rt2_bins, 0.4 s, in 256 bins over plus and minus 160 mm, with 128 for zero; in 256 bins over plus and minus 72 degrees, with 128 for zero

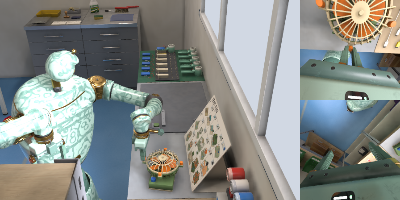R 378 -259 278, 0 0 -100, 0 100 0, 110. L 507 126 123, 1 1 -100, 48 -88 0, 12. Base. Camera 1301 -754 1113, -56 66 -50, 78 63 -3

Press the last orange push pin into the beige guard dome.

0 128 128 128 128 128 128 0 128 129 123 128 128 128 255 128 128 128
